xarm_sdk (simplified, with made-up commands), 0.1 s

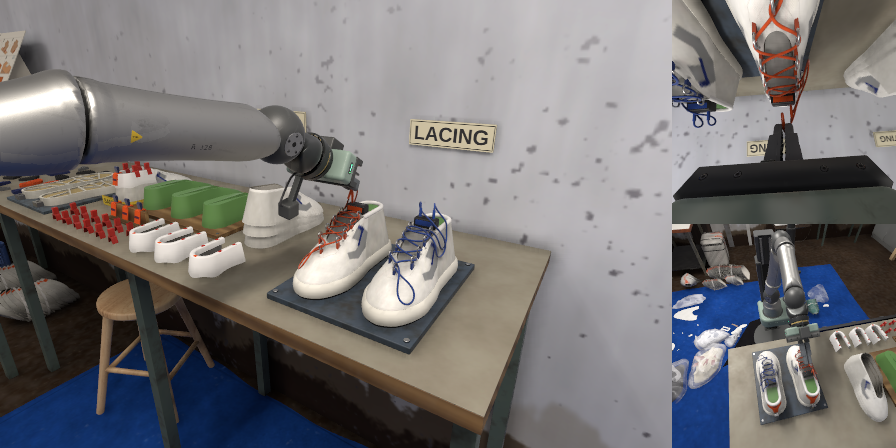R 672 25 179, 87 1 -50, -1 100 0, 3. Base. Camera 69 -349 374, 77 52 -36, 56 -83 0
arm.set_servo_cartesian([672.2, 25.3, 179.3, -179.8, 60.0, -179.3])
arm.set_gripper_position(25)
base.move(0.0, 0.0, 0.0)

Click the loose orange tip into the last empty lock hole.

arm.set_servo_cartesian([713.7, 15.8, 168.2, -179.7, 60.1, -179.3])
arm.set_gripper_position(0)
base.move(-0.1, 0.0, 0.0)
